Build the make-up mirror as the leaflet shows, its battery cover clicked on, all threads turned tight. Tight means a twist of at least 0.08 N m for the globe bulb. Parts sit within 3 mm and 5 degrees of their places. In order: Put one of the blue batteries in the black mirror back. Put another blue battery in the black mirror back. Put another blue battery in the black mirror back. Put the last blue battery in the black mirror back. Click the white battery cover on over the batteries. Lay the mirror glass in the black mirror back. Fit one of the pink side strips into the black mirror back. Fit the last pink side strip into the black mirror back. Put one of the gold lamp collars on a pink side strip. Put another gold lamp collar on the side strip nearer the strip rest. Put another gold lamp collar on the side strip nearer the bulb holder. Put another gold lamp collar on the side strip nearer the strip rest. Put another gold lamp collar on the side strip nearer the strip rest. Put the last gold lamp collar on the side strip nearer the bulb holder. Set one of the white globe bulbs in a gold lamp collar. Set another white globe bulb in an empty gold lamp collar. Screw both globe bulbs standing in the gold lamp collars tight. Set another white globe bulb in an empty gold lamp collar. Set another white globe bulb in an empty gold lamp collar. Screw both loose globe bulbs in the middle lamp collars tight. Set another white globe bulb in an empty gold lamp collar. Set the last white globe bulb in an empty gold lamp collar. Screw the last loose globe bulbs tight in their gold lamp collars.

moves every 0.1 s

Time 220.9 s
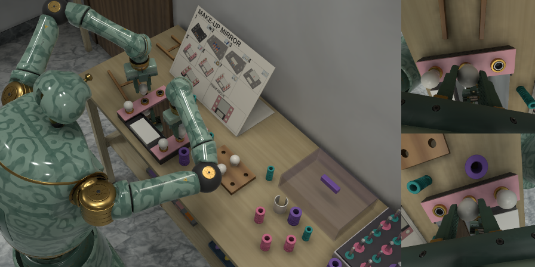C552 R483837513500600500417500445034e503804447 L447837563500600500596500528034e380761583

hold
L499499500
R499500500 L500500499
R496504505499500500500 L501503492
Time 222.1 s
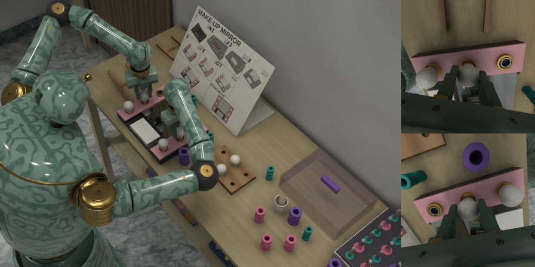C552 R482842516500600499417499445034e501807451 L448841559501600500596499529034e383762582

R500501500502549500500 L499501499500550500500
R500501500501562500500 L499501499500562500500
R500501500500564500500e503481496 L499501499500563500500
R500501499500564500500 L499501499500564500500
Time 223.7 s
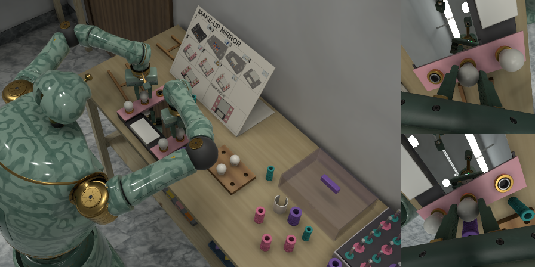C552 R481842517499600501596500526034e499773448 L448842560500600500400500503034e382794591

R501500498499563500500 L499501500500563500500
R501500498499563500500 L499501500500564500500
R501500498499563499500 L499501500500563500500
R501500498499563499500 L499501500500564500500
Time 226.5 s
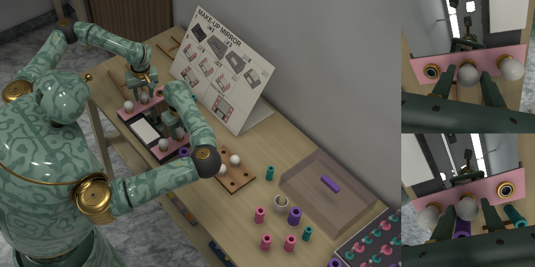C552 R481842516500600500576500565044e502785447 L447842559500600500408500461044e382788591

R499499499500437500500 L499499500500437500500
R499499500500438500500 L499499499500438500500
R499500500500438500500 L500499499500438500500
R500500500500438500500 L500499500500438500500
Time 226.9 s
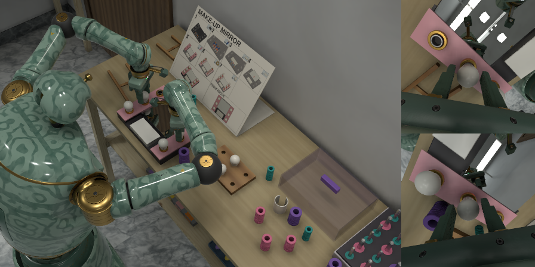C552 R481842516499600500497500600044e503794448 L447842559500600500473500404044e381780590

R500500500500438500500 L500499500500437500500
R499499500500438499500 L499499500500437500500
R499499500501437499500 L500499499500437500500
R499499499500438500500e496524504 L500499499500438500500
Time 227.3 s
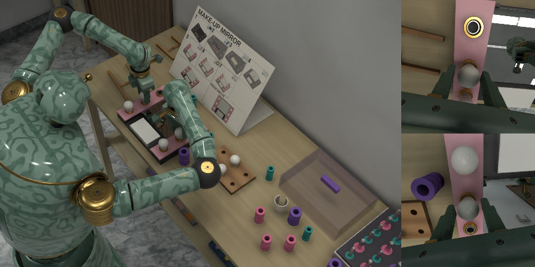C552 R481842516500600500420500560044e503802449 L447842560500600501559500419044e382772587

R500500499500438500500 L500499499500438500500
R500500500500438500500e497516503 L499499500500438500500
R499500500500438500500e499505502 L499499500500438500500
R499500500500442500500e500499500 L499499500500442500500
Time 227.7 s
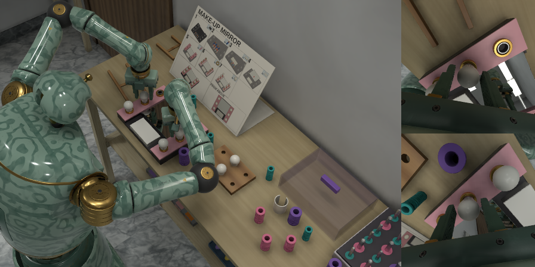C552 R482843516500600500403500476044e501809450 L447842560500600500600500495044e383764583

R499499499500462500500 L500499500500462500500
R499499499500485500487 L500499499500485499487
hold
hold
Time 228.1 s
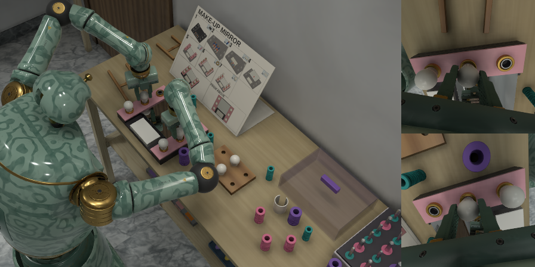C552 R481842516500600500417500444034e501809450 L447842559500600500596500529034e383760581

hold
R500500500500504500500 L499500500500504500500
R500500500500525500500 L499500500500525500500
R500500500500548500500 L499500500500548500500
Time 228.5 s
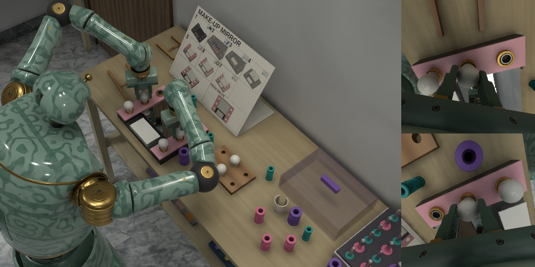C552 R481842516499600500406499465034e502808450 L447842559500600500600500506034e383762582

R500500500500560500500 L499500500500560500500
R500500500500562499500 L499500500500562500500
R500500499500563499500 L499500499500563500500
R500500499500563500500 L499500500500563500500
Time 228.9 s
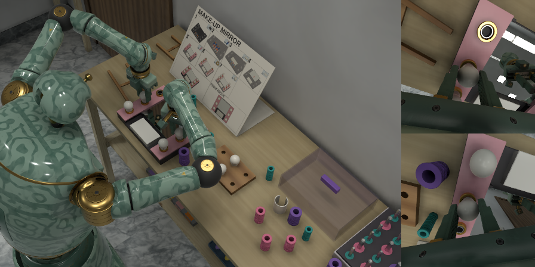C552 R481842516500600501413499550034e503798448 L448842559501600501567500426034e382771586

R500500499500564500500 L499500500500563500500
R500500499499563500500 L499500500500562500500
R501500499499563500500 L499500500500562500500
R501500499499563500500 L499500500500563500500
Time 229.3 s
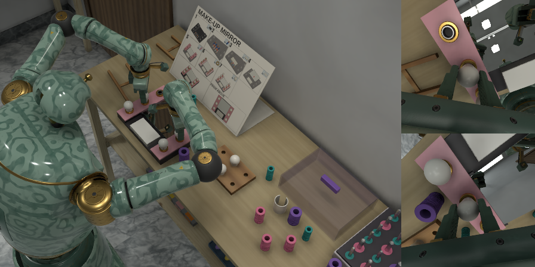C552 R481843516499600501485499599034e503789447 L448842559501600500485500401034e381779589

R501500499499563499500 L499500500500563500500
R501500499499563499500 L499500500500563500500
R501500499499563499500 L499500500500562500500
R501500498499563500500 L499500500500562501500
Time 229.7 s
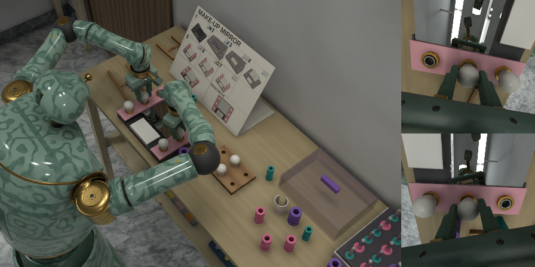C552 R481843517499600501568500573034e501780447 L448842559501600500413501450034e381787591

R501500498499563500500 L499500500500563500500
R501500498499563499500 L499500500500563500500
R501500498499562499500 L499501500500562500500
R501500498500563499500 L499501500500563500500
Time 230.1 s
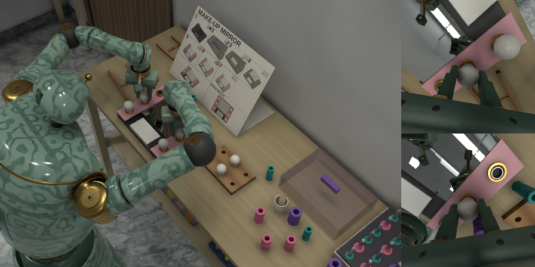C552 R481843517499600500600501493034e498771448 L448842560500600500407500536034e382795591

R501500498500563499500 L499501500500563500500
R501500498499563500500 L499501500500563499500
R501500498499562500500 L499501500500562499500
R501500498499563499500e492488504 L499501499500563500500
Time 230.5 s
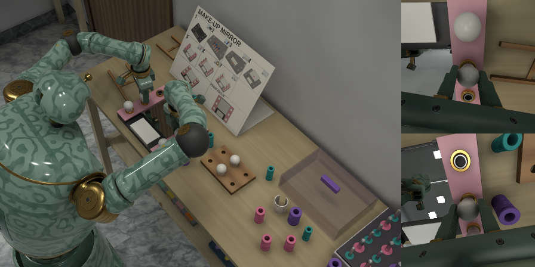C552 R481843517499600501557501418034e494762450 L448842560501600500470500595034e383802591

R501500498499563499500e497496502 L499501499500563500500
R501500498500559499500e500500500 L499501499500559500500
R501500498500538499500 L499500500500538500500
hold
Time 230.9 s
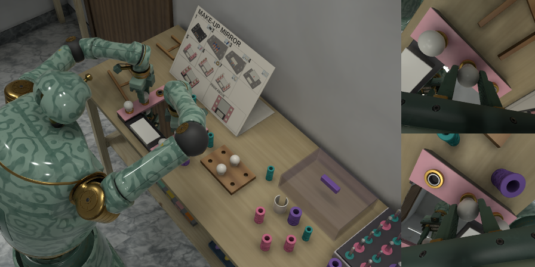C552 R481843517499600501493501400034e493761450 L448842560501600500536500593034e385809589

R501500498499503500500
L499500500500500500500
hold
hold
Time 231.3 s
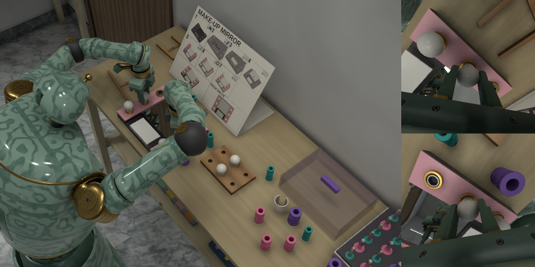C552 R481843517499600501492500400034e493761450 L448842560501600500537500593034e385810589

R501500498500499499510 L499500500500499501510
hold
hold
R499499500 L499500499
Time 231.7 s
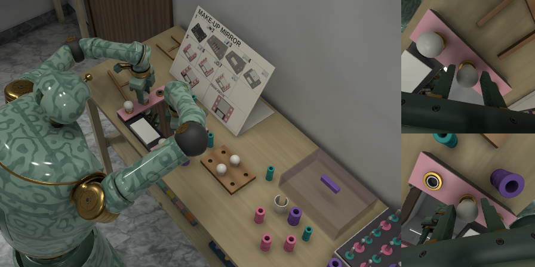C552 R482843516500600501493501400044e493761450 L447843560500600500537500593044e385810589

R499499500499496500500 L499500498500496500500
R499499500499475500500 L499500499500475500500
R499500500500452500500 L499499500500452500500
R499500499500440500500 L500499500500440500500
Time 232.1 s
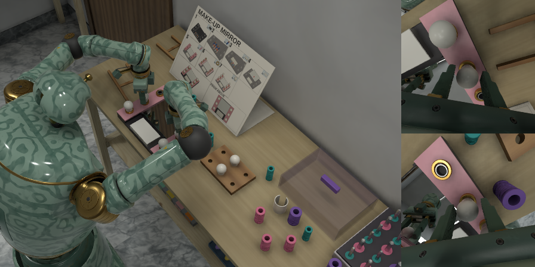C552 R481843516500600500537500407044e495765449 L447843560500600500492500600044e384806590

R499500499500438500500 L500499499500438500500
R499500500500438500500 L500499499501438500500e498483502
R500500500500437500500 L499499500500437500500
R500499500500437500500 L500499500500437500500
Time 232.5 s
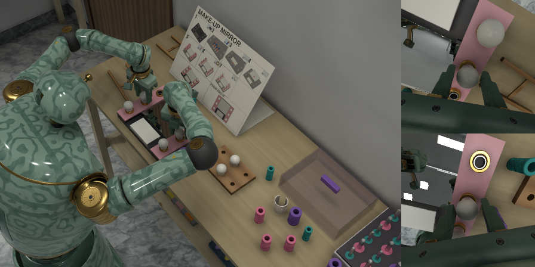C552 R482843516500600500596500471044e500775448 L447843560500600500417500556044e382798591

R499499500500438500500 L500499500500438500500
R499500500500438500500 L500499499500438500500
R499500500500437500500 L499499499500437500500
R500500500500438500500 L499499499500438500500
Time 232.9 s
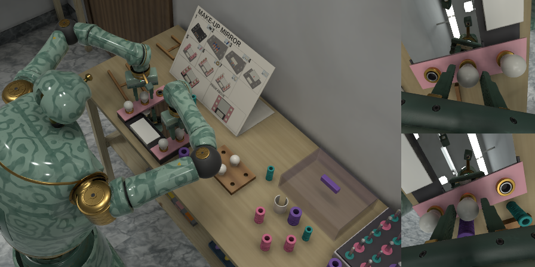C552 R481843516500600500583500556044e502784447 L447843559501600500404501471044e382790591

R500499499500438500500 L499499500500438500500
R499499499500437500500 L500499500500437500500
R499499500500438500500 L500499499500437500500
R499500500500438499500 L500499499500437500500
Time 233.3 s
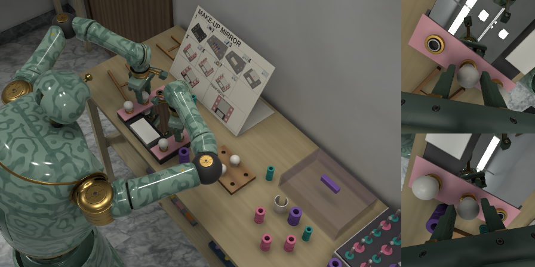C552 R482843516499600500508500600044e503793447 L447843559501600501463501407044e381782590

R499500500500438499500 L499499500500438500500
R499500500500438500500 L499499500499438500500
R499499500500437500500 L500499499499437500500
R500499500500437500500 L500499499500437500500
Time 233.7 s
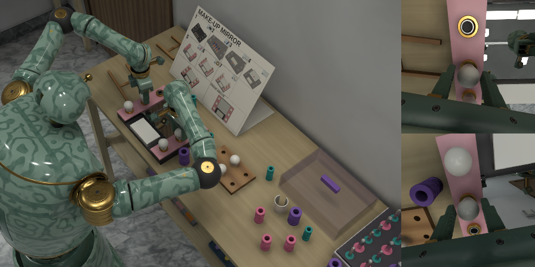C552 R481843516500600500427500568044e503801449 L447843559500600500550500413044e381775588

R500499500500437500500e496524504 L500499500500438501500
R499500499500438500500 L499499500500438500500
R499500499500438500500e496516503 L499499500500438500500
R499500500500437499500e498506501 L499499499500437500500
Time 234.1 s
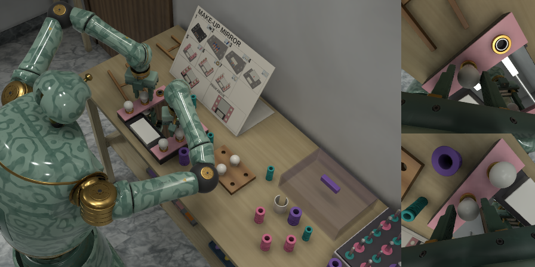C552 R482843516500600500401500486044e501809450 L447843560500600500599500484044e382766584

R500499500500442500500e500500500 L500499499500441500500
R500500500500463500500 L500499499500463500500
R500500499500485500487 L500499500500486500487
hold
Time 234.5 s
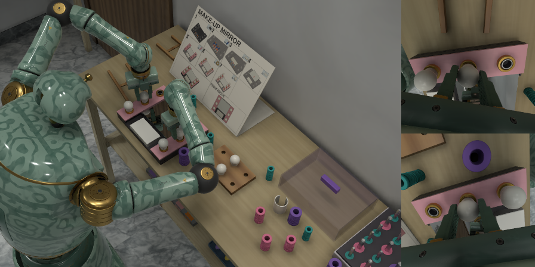C552 R481843516500600500417500444034e501810450 L447843559500600500596500529034e383761581

hold
L499499500500500500500
R500499500500505500500 L499499500500504500500
R500499500500525500500 L499500500500525500500
R500499499500548500500 L499500500500548500500
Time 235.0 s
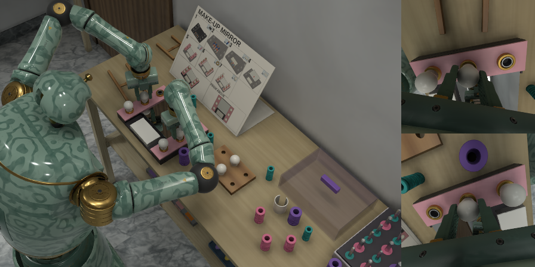C552 R481843516500600500410500456034e501809450 L447843559500600500599500515034e383762582

R500499499500560500500 L499500500500560500500
R500499499500563500500 L499500500500563500500
R500499499500563500500 L499500500500563500500
R500499499500563500500 L499500500500562499500
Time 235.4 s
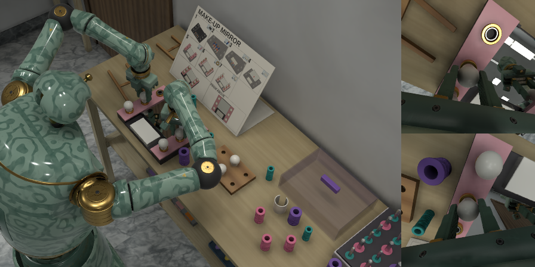C552 R481843516499600501408499540034e503799448 L447843559500600500575500434034e382771586

R500499499499563500500 L499500500500562499500
R500499499499564500500 L499500500500563500500
R500499499499564499500 L499500500500563500500
R500499499499563499500 L499500500500562500500
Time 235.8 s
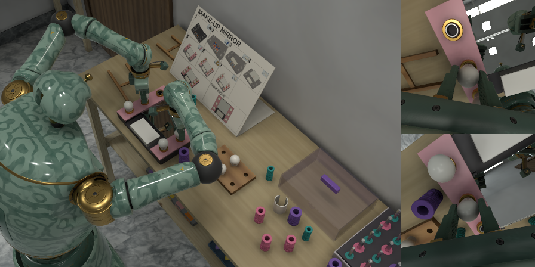C552 R481843516499600500474499597034e503790447 L448843559500600500495500400034e381779589

R500499499500563499500 L499500500500562500500
R500499499500564500500 L499500500500563500500
R501499498500564500500 L499500500500563500500
R501499498499563500500 L499500500500562500500
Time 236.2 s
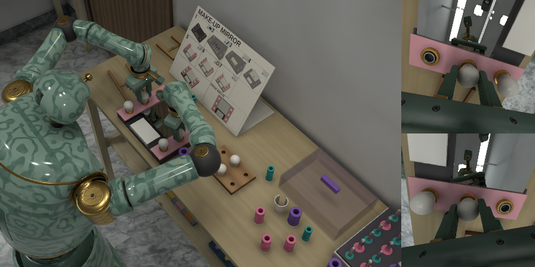C552 R481843517499600501560500580034e502781447 L448843559500600500419500441034e382787591

R501499498499562500500 L499500500500562500500
R500499498499563499500 L499500500500563500500
R501499498499564499500 L499500500500563500500
R501500498499564500500 L499500500500563500500
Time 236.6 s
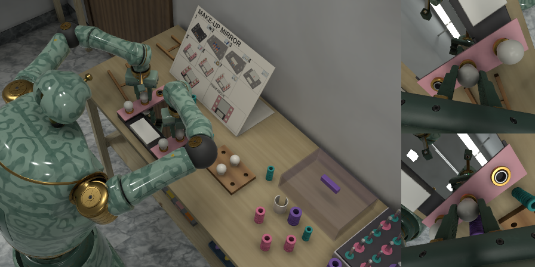C552 R481844517500600500600500504034e499772448 L448843560500600500403500526034e382795591

R501500498500563500500 L499500500500563500500
R501500498500563499500 L499500499500563499500
R501499498499563499500 L499500499500563499500
R501499498499563499500e490484504 L499500499500562500500
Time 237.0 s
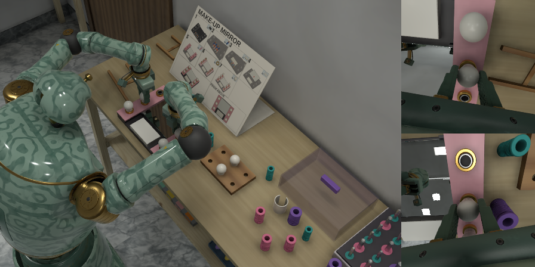C552 R481844517499600500566501425034e494763450 L448843560500600500460500592034e383803591

R501499498500564499500e495493503 L499500499500563500500
R501500498500559499500e500499499 L499500499500558500500
R501499498500539499500 L499500499500538500500
L499500499499515500500
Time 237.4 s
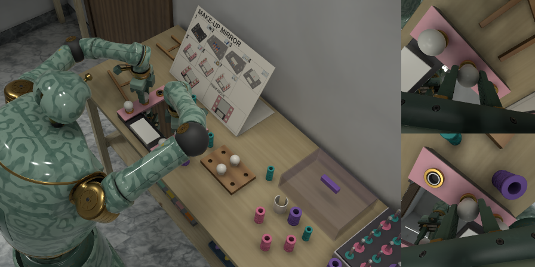C552 R481844517500600500495500400034e493761450 L448843560500600501535499594034e385809589

hold
hold
R501499498500501500510 L498500500500499500510
hold
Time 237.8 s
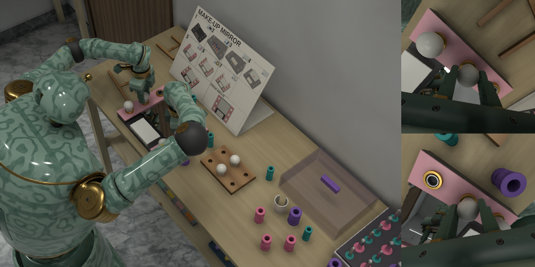C552 R481844516500600500493500400044e493761450 L448843560501600500537500593038e384810589

R500499499
hold
R499500500500496500500 L500499499500496501500
R499500499500477500500 L500499499500475501500
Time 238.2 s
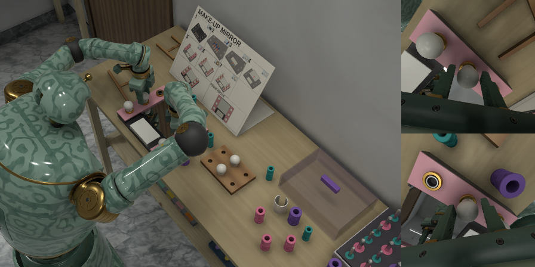C552 R481844516500600500494500400044e493761450 L447843560500600500535500594044e384810589

R499500499500456500500 L500499499501453500500
R499499500500445500500 L500499500501440500500
R500499500500443500500 L500499499500437500500e497483503
R500499500500444500500 L499499499500438500500
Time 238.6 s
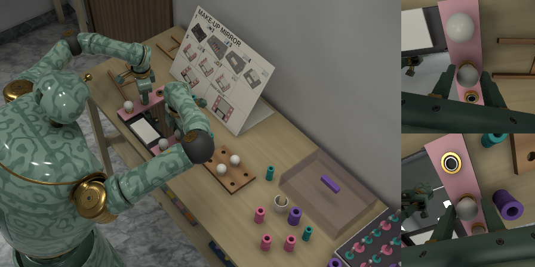C552 R481844516499600500560501420044e498769448 L447843560500600500460500592044e383802591

R500500500500443500500 L499500499500438500500
R499500500500443500500 L500499500500438500500
R499500500500443500500 L500499500500437500500
R499499500500444500500 L499499500500438500500
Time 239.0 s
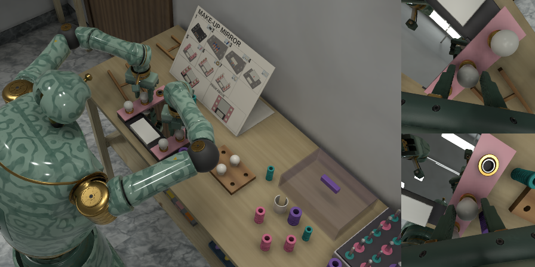C552 R481844516499600500599501489044e501778447 L448843560500600500404500527044e382794591

R499499500500443500500 L499499500501437500500
R499499499500443499500 L500499499500437500500
R500500499500443500500 L500499499500438500500
R500500500500443500500 L499499500500438500500
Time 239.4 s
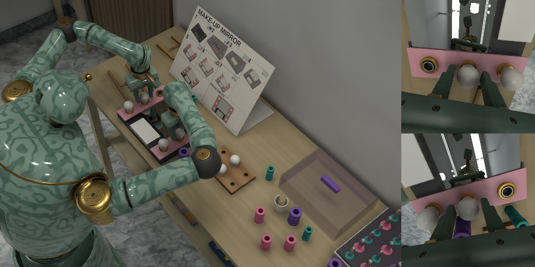C552 R481844516500600500583500556044e503786447 L447843559500600500413500451044e382787591

R499500500500443500500 L499499500500437500500
R499499500500444500500 L500499499500438500500
R499499500500443500500 L500499499500438500500
R500499500500443500500 L500499500500438500500
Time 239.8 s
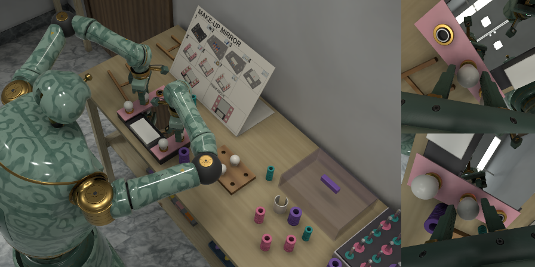C552 R482844516500600500505500600044e503794448 L447843559500600500495500400044e382779589

R499500500500443500500 L499499500500438500500
R499500500501443500500 L499499499500438500500
R499500499501443500500e498523503 L499499499499442500500
R499499499500444500500 L500499500499462500500
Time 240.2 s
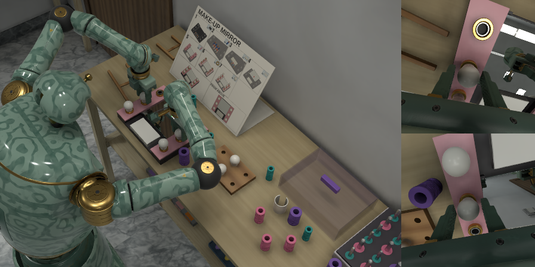C552 R481844516499600500430499572044e503803448 L447843559500600500573500432044e382771587

R499499500500448500500 L500499500500485500487
R500499500500466499500
R500500500500486499500
hold
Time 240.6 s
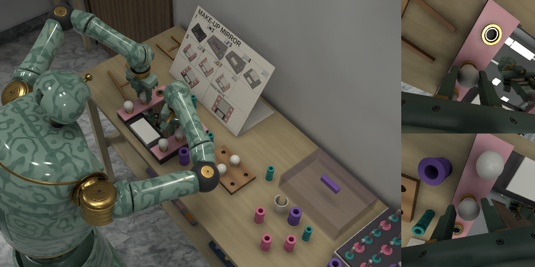C552 R482844516500600500404500530044e502807450 L448843560500600500582500443034e382770586

R499499500500501500487 L499499499500505500500
R499499499 L499499499500525500500
L499499499500547500500
L499500499500560500500
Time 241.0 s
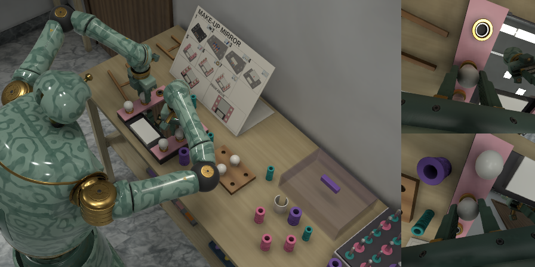C552 R481844516500600500404500530034e502807450 L448843560500600500558500419034e382773587

L499500499500563500500
L499500500500562500500
R500499499500503500500 L499500500500562500500
R500499499500522500500 L499500500500562500500
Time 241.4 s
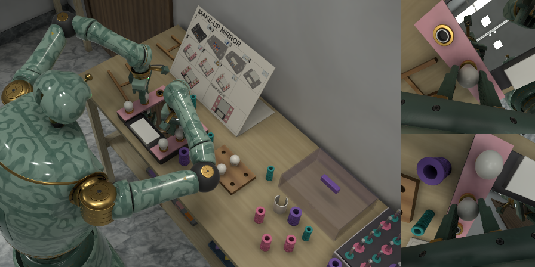C552 R481844516500600500405500531034e502807450 L448843559500600500473500404034e382781590

R500499499500543500500e503487497 L499500500500563500500
R500499499500555500500 L499500500500562500500
R500499499500558500500 L499500500500562500500
R500499499500558500500 L499500500500562500500
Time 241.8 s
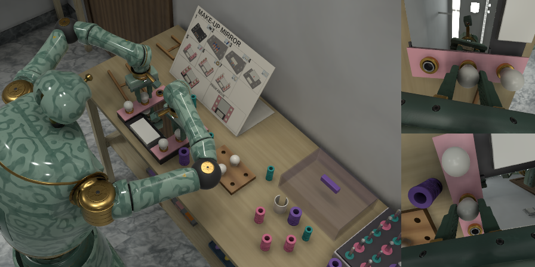C552 R481844516500600500446500584034e503800449 L448844559500600500408500461034e382789591

R500499499500558500500 L499500500500563500500
R500499499500558500500 L499500500500563500500
R500499499500558500500e500482498 L499500500500563500500
R500500499500558500500 L499500499499563500500
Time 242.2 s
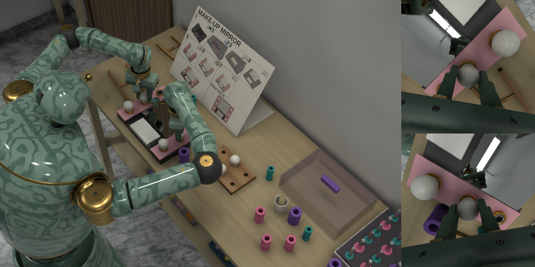C552 R481844516499600500525500597034e503792447 L448844560500600500412500547035e382797591

R500500499500557499500 L499500499499563500500
R500500499500557499500 L499500499500564500500
R500500499500557500500 L499500500500564499500
R500500499500557500500 L499500499500564500500
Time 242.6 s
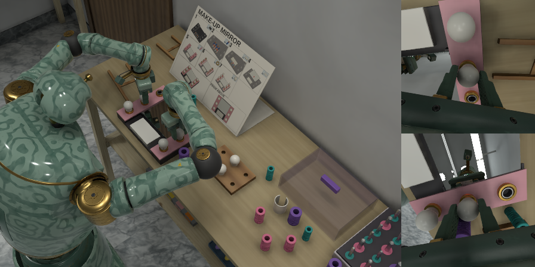C552 R481844517500600501582500557034e502784447 L447843560500600500470500595035e383804590

R500500499499557500500 L499500500500560500500
R500500499499557500500 L500500500500538500500
R500499499500557500500 L500500500500515500500
R501499499501558499500
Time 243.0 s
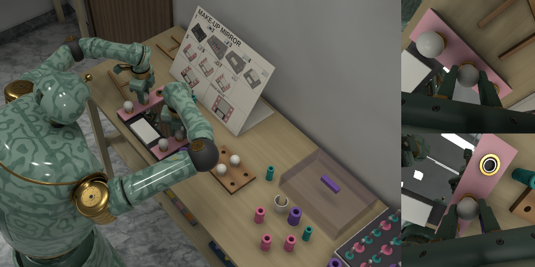C552 R481844516500600500595500470035e500776448 L447843560500600500536500593034e384809590

R501499499500559500500 L500500500500501500500
R502499500500559500500
R503499500500558499500
R503499499500558499500
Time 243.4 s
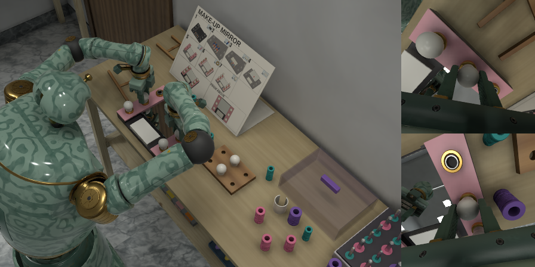C552 R481844516499600500543500410035e497768449 L447843560500600500537500593034e384809589

R503499499500555499500 L499500500
R502499498500536499500
R502499498
hold
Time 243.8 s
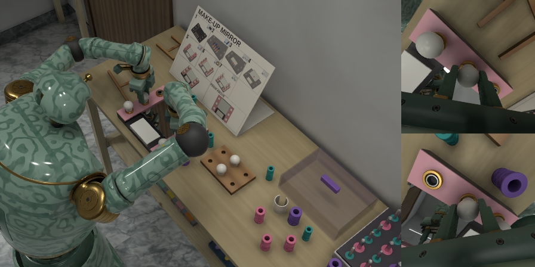C552 R481844517500600501494501400034e494762450 L447843560500600500537500593034e384809590

hold
R501499498499500500512 L500500500500500500512
hold
R500499499500500500500
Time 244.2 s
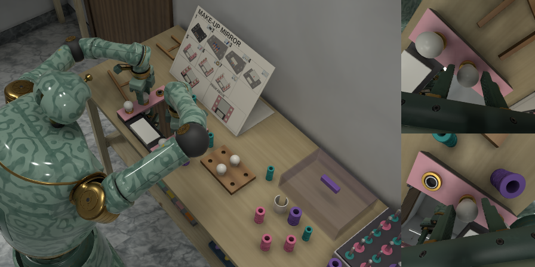C552 R481844516499600500493500400046e494762450 L447843560500600500537500593046e384809589

hold
R499493500 L499492499
R499482500 L499480499
R502475493 L504473494500494500500
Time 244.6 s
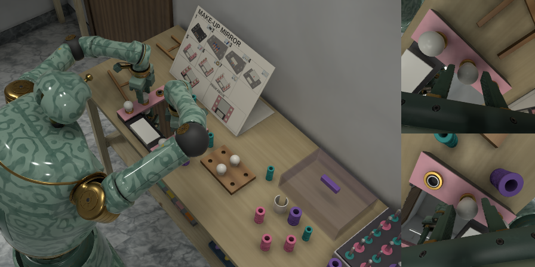C552 R482841516500600500493500400046e493761449 L447840560500600500537500593046e385806590

R506477481 L513474484500484500500
R510485468 L524478472500473500500
R514493457 L531483464500462500500e537472480
R516498452e515508451 L534486460500456500500e539473475
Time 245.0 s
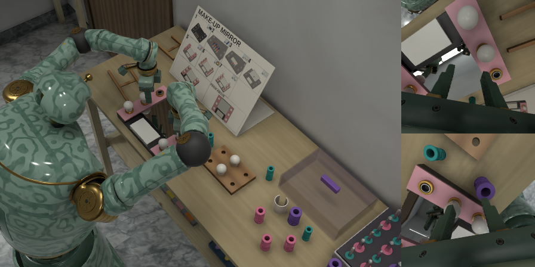C552 R485834505500600501493501400046e495757436 L456831550500600500502500600046e395795585

R516500451e514514448 L535488459500455500500
R517500451 L537492458501455500500
R517499451e505515447 L537496458501455499500
R516499450e503520446 L537500458500454499500
